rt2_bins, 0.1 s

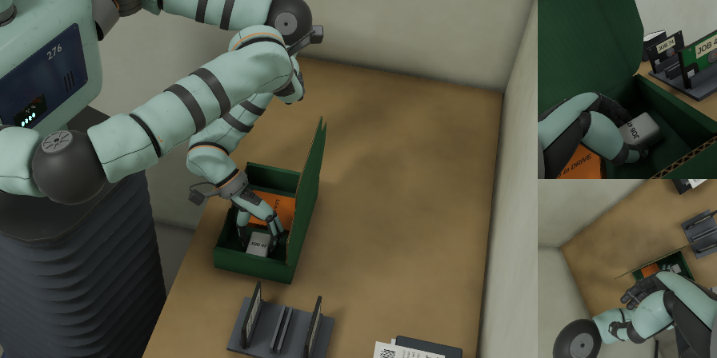R 410 232 413, -44 86 -25, 34 -9 -94, 30, tips 12 18 104, 17 61 105, 3 60 105. L 400 146 21, 24 -30 -92, -94 -31 -14, 35, tips 14 -14 105, 18 -62 106, 4 -62 105. Base. Camera 886 -585 1211, -35 56 -75, 84 54 0

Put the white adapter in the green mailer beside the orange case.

0 128 128 128 128 128 128 161 128 128 128 128 128 128 128 128 128 128 128 127 128 128 128 152 128 137 130 128 122 129 128 124 129 128 128 128
